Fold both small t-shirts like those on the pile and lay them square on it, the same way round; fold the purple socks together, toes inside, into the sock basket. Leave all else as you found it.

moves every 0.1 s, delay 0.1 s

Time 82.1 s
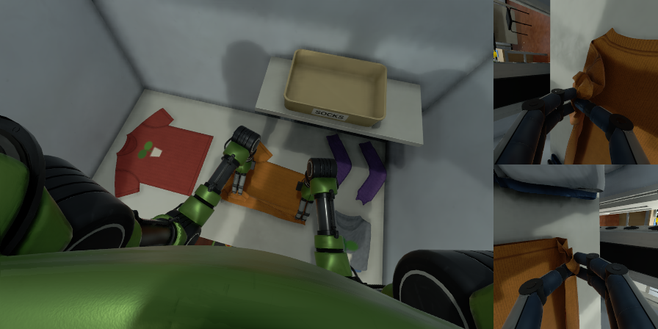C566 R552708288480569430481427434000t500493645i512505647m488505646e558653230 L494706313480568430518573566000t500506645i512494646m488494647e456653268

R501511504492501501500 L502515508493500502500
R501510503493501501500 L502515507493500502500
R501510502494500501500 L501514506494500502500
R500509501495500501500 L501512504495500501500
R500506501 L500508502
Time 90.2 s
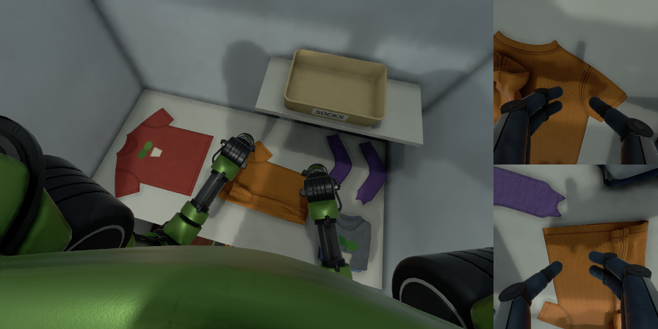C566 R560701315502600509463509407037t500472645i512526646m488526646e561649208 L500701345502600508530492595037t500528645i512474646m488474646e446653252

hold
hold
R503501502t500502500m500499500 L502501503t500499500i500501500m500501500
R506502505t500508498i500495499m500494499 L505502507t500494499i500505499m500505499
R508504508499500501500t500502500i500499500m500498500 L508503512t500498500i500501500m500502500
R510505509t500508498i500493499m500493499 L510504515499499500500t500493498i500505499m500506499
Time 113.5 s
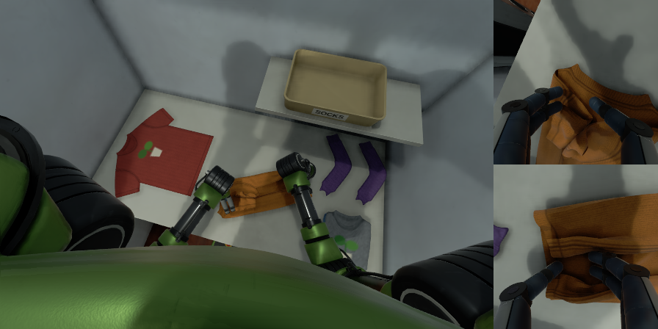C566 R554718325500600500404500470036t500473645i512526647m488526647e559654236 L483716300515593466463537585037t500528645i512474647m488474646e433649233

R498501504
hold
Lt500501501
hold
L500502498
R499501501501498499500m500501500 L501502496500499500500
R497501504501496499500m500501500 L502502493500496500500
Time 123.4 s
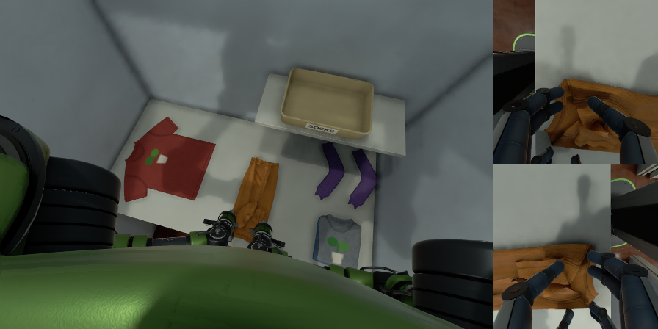C566 R514730271496600506468505405032t500475646i512524647m488524647e589648229 L485732280506600503519496598033t500526645i512476646m488475646e401640253

hold
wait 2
L500500500
hold
R500504499 L500503500
R500510499 L500509501
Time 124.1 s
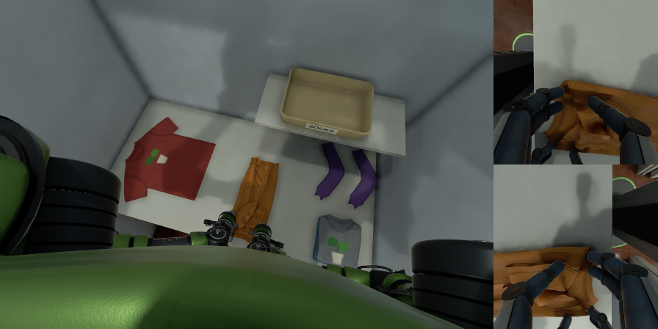C566 R514733271496600506468504405032t500475646i512524647m488524647e588649230 L485733280506600503519496598033t500526645i512476646m488475646e402640254

R500513500 L500512501
R500511500 L500511501
L500507500
hold
hold
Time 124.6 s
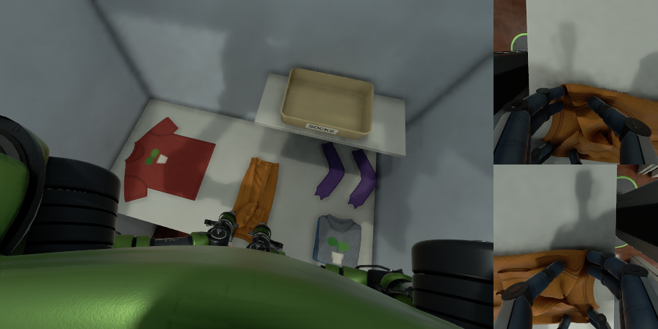C566 R514736271496600506468504405032t500475646i512524647m488524647e587649230 L485736281506600503519496598033t500526645i512476646m488475646e403641253

R501501500
hold
Rt500499500
hold
R500501499 L500501499
Rt500499500 L500502499
hold
Lt500500501
R500501500 Lm500500501
Li500499501
Rt500499500
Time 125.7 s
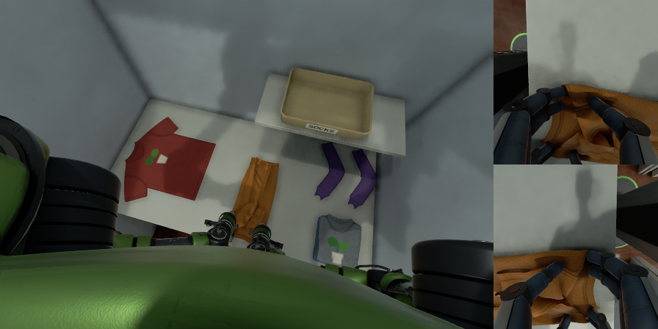C566 R514737271496600506468505405033t500474645i512524647m488524647e587649230 L485737281506600503519496598033t500526646i512476646m488476647e403641254

Ri500501500 L500502500
Rt500504500i500495500m500495500 Lt500494500i500504500m500505500
R501501501 L500502501i500505500
Rt500504500m500495500 L501502501t500494499m500505500
R501501502t500505500i500495500m500495500 L501502502t500494499i500505500m500505500
R501501502i500495500m500495500 L501502502t500494500i500504500m500505500
R501501503t500505500i500495500m500495500 L501502503t500495500i500504500m500505500
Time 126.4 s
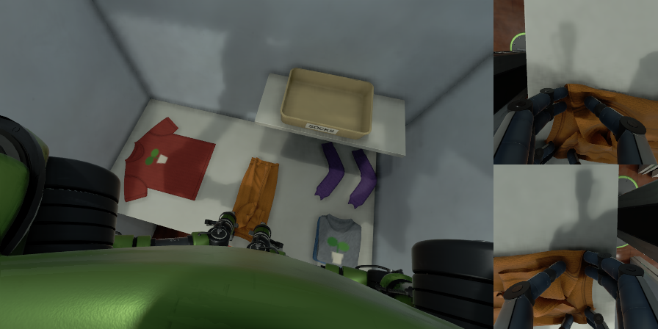C566 R514737271496600506468504405022t500479645i512518647m488518647e587649230 L486737281506600503519495598021t500519645i512482646m488482647e403641253

R501501503t500505500i500495500m500495500 L500502503t500495500i500504500m500505500
R501501504t500505500i500495500m500495500 L500502503t500495500i500504500m500505500
R501501503t500505500i500495500m500494500 L500502503t500495500i500505500m500505500
R501501503t500505500i500495500m500494500 L501502503t500495500i500505500m500505500
R501501502t500505500i500495500m500494500 Lt500495500i500505500m500506500
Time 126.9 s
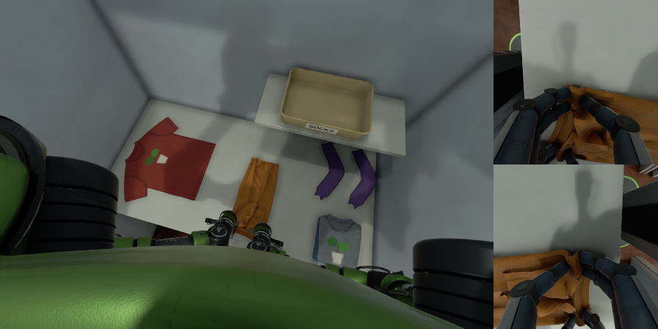C566 R514737272496600506468505405010t500485646i512512647m488512647e587649229 L486737283507600503519495598009t500513646i512486647m488488647e404641251

R501501502t500505500i500495500m500493499 Lt500497500i500505500m500506500
Rt500506500i500494500m500493499 Lt500500499i500506500m500506500
Rt500501499i500493499m500493499 Lm500507499
Rt500500499i500492499m500493499 Li500506500m500508499
Ri500492498m500493499 L500502501i500507499
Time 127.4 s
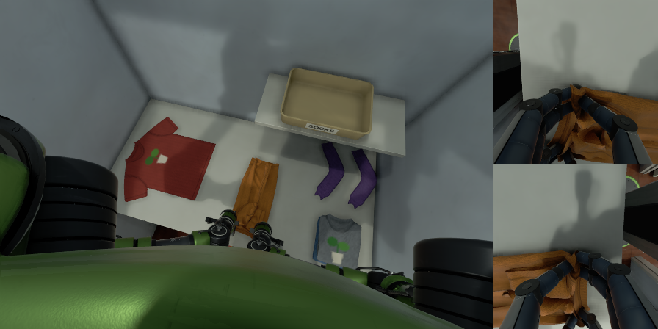C566 R514737273496600506468505405003t500487646i512509648m488507647e587649229 L486737283506600503519495598004t500513645i512491647m488493648e404642250

Rt500508497i500494497m500495497 L500502501t500500501
Rt500520491i500486492m500488493 Li500507499
Rt500529485i500479488m500481489 Lt500489496i500509496m500510495
Rt500529483i500478487m500480488 Lt500478489i500517491m500519490
Lt500470482i500523486m500525485
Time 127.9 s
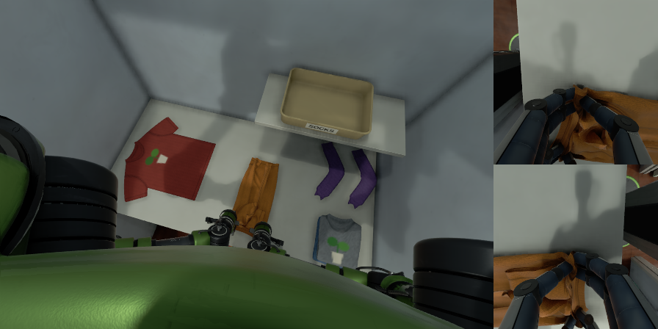C566 R514737273496600506468505405000t500489645i512505646m488502646e587649229 L486737283506600503519496598000t500513646i512496647m488498647e404642250

Lt500472483
hold
Lt500473484
R500500500 L500500500
R501496500499500500500 L500496500498500501500
R501491501498500501500 L500492501497500501500
R501487501496500501500 L500487501496500501500
R500484501496500501500 L501484501496500501500i500521488
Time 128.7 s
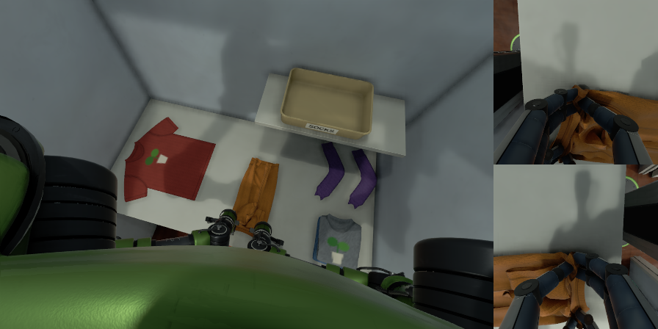C566 R514735273496600505468503405000t500490644i512504646m488502646e587649227 L486735283506600501519498598000t500511645i512498646m488498647e404641247

R500482500495500501500 L500481500496500501500
R500480500495500502500 L500480500495500502500
R501478500495500502500 L500478501495500502500
R501477501495500501500 L501477501495500502500
R501475501495500501500 L501475501495500501500
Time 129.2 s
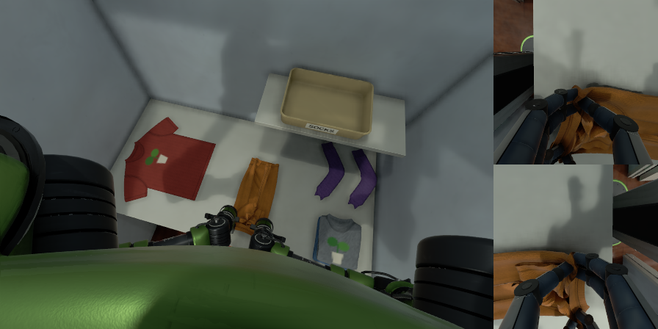C566 R514728273493600498468496405000t500490644i512504646m488502646e589648224 L486728283504600495519505598000t500511645i512498646m488498647e405641242

R500475501494500501500 L501475500494500501500
R501474501494500502500 L501474500494500501500
R501474500494500502500 L501473500494500502500
R501473500494500502500 L501473501494500502500
R501473501494500501500 L501473501494500502500
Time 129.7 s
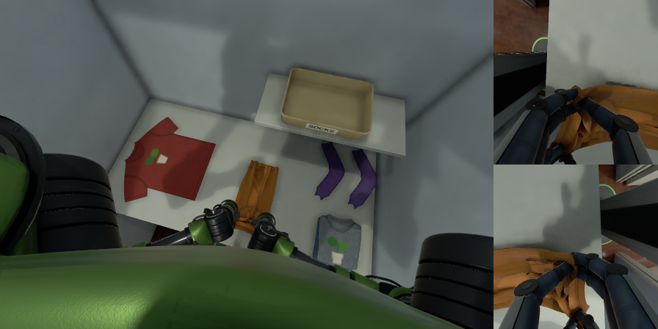C566 R515717273491599490468488406000t500490644i512504646m488502646e588647221 L486717283502599487519513597000t500511644i512498646m488498647e406640237

R501473501493500501500 L501473501493500502500
R501473501493500502500 L501473501493500502500
R501473501493500502500 L501473501493500502500
R501474502493500502500 L501474502493501502500
R501475502493499502500 L501475502493501502500
